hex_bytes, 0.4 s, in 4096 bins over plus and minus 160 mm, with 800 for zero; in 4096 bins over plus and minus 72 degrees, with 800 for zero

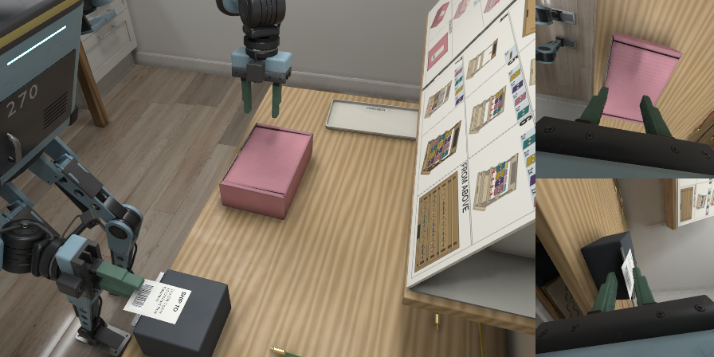R -234 607 392, 94 17 -30, 17 -98 -5, 26. L -29 522 769, -4 99 -13, 95 0 -32, 51. Base. Camera 682, -2 69 73, 100 3 0

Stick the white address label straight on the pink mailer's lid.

77C80082F800800800C4880080080080080080089C800800800
